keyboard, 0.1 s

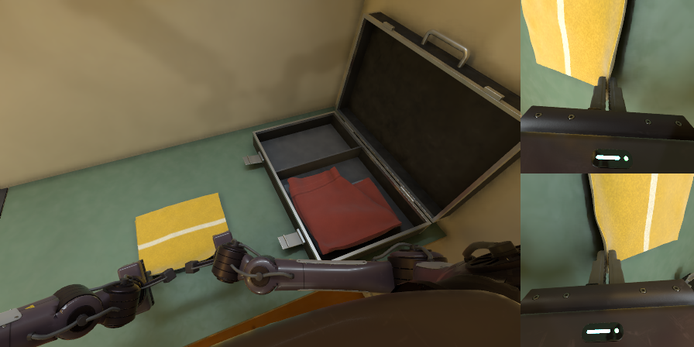R -101 726 282, -18 86 47, -30 -51 81, 4. L -309 726 205, -17 86 48, 31 51 -80, 4. Base. Head -20 52. Camera 761, 0 79 61, 100 0 0

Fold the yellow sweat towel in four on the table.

R> s1 x4 L> s1 x4
